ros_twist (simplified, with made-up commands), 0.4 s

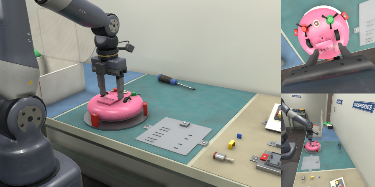R 390 -15 95, 1 0 -100, 0 -100 0, 67. Base. Camera -317 -677 464, 74 57 -36, 59 -80 -5

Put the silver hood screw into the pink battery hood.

twist: {linear: {x: 0.072, y: -0.203, z: 0.042}, angular: {x: -0.13, y: -0.41, z: 0.00}}
gripper: {position: 0.022}
cmd_vel: {linear: {x: 0.000, y: 0.000}, angular: {z: 0.000}}
